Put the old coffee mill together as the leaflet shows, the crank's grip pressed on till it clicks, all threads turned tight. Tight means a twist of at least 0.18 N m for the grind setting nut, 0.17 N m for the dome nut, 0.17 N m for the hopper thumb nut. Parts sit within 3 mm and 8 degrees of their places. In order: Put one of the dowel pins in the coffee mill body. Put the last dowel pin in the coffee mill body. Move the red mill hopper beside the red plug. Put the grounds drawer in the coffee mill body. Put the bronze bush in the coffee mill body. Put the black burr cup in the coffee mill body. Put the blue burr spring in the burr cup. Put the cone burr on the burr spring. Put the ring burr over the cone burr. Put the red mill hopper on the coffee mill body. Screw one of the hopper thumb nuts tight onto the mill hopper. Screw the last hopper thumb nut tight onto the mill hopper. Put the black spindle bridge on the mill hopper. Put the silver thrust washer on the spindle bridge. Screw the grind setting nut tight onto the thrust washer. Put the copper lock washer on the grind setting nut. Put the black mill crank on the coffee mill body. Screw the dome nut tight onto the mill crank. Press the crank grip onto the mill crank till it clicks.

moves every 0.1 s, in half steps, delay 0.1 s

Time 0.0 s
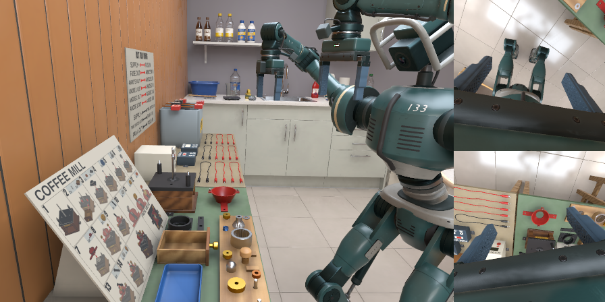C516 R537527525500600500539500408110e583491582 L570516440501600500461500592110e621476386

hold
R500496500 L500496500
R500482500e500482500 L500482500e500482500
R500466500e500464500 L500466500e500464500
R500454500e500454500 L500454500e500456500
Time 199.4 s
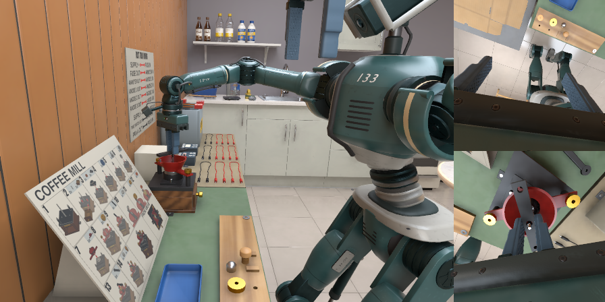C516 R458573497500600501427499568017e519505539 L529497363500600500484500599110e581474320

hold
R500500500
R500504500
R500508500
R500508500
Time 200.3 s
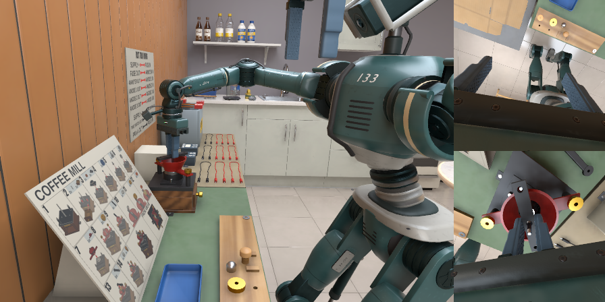C516 R458576497500600501427499568017e519506538 L529497363500600500484500599110e581474320

R500508500
hold
hold
hold
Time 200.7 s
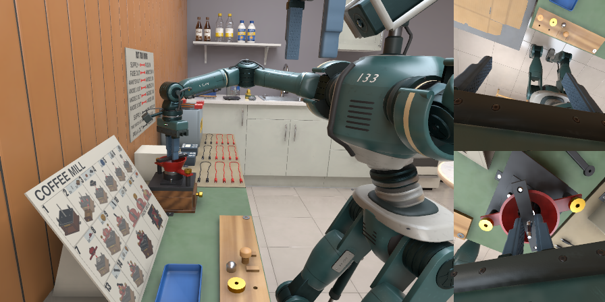C516 R458576497500600501427499568017e519506538 L529497363500600500484500599110e581474320

R500502500500500500510
hold
hold
hold
R500486500
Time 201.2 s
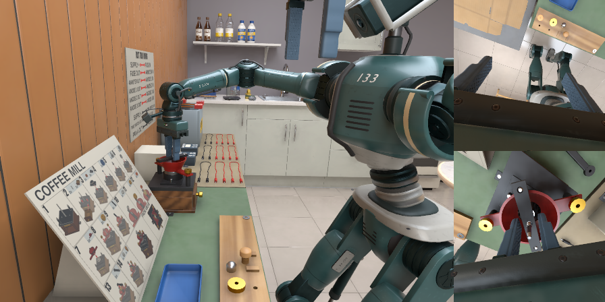C516 R458577497500600501427499568027e519507538 L529497363500600500484500599110e581474320

R500464500
R500436500
R502416499
R506416498
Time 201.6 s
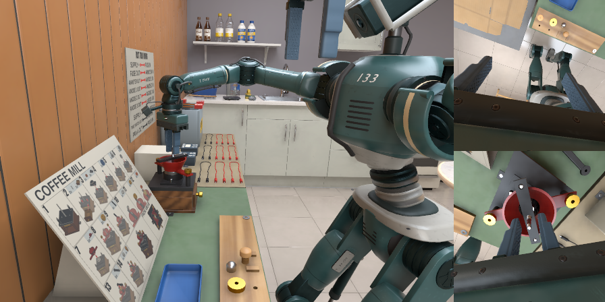C516 R458567497500600501427499568027e520502539 L529497363500600500484500599110e581474320

R514434492
R531462485499498498500
R546488476
R559514469500498500503e517494519
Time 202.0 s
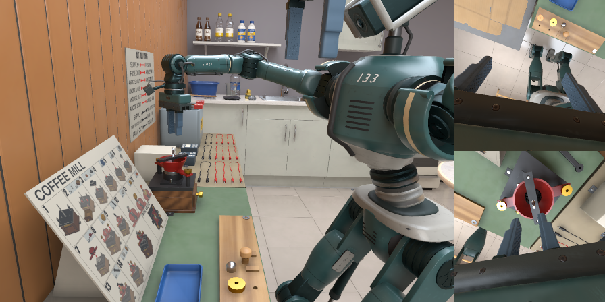C516 R463555494500600501426499567027e523498541 L529497363500600500484500599110e581474320

R569536463
R574550460
R573560463499498498500
R570562465
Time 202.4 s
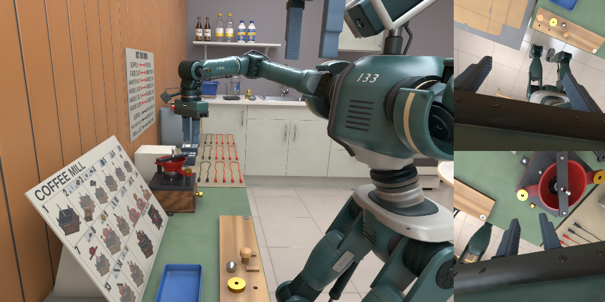C516 R478563486499600501425499567030e525500545 L529497363500600500484500599110e581474320

R568566465499498498500
R566568466500498500503
R566570466500498500500
R566568466e486518486
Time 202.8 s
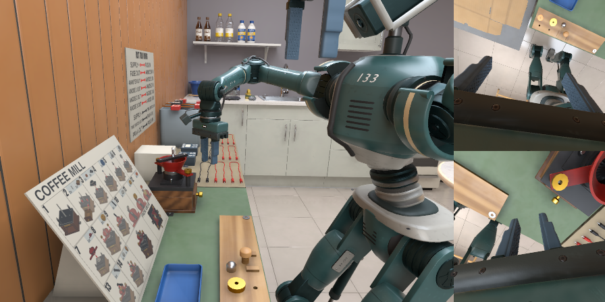C516 R495579478499600501424499565033e524505545 L529497363500600500484500599110e581474320

R566570466499498498500e481518480
R564570467
R562570468500498500500
R560568468
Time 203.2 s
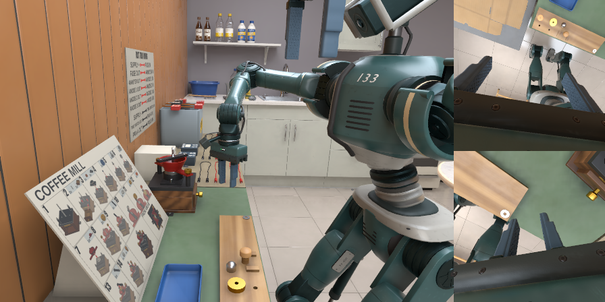C516 R507593472500600501423499564033e519510539 L529496363500600500484500599110e581474320

R557564470500498500500
R545554477
R527540487
R513526495
